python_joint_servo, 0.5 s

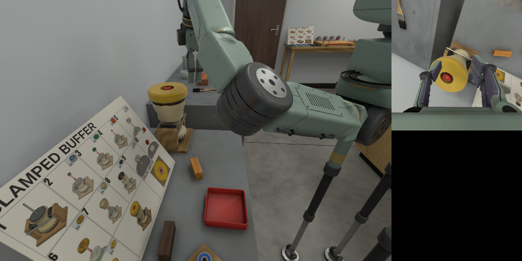R joints -29 106 56 96 69 104 88, 656 -216 304, 9 -28 -96, -25 92 -29, 66. Torso joints 611. Camera 620 438 470, 4 -85 -52, -100 -3 -4
arm.servo_j([-0.512, 1.842, 0.976, 1.676, 1.210, 1.809, 1.530])
arm.gripper.move(0.066)
torso.move(0.611)

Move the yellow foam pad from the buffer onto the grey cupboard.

arm.servo_j([-0.525, 1.807, 0.996, 1.492, 1.297, 1.766, 1.675])
